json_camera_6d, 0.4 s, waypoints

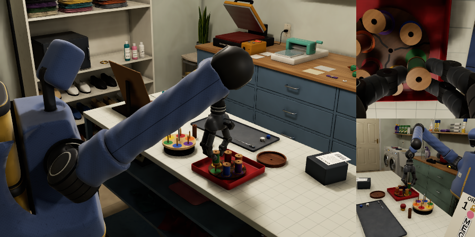R 155 140 1752, 0 93 36, -81 21 -55, 21, tips 0 -22 176, 15 22 178, -15 21 178. Camera 899, -2 -92 -38
{"arm": {"position": [0.155, 0.140, 1.752], "rotation": [0.593, 0.295, -0.750, -0.805, 0.212, -0.554], "gripper": 0.021, "thumb": [0.000, -0.022, 0.176], "index": [0.015, 0.022, 0.178], "middle": [-0.015, 0.021, 0.178]}}

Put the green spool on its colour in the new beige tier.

{"arm": {"position": [0.132, 0.067, 1.747], "rotation": [0.613, 0.287, -0.736, -0.790, 0.219, -0.573], "gripper": 0.006, "thumb": [0.000, -0.009, 0.171], "index": [0.015, 0.012, 0.175], "middle": [-0.015, 0.012, 0.175]}}
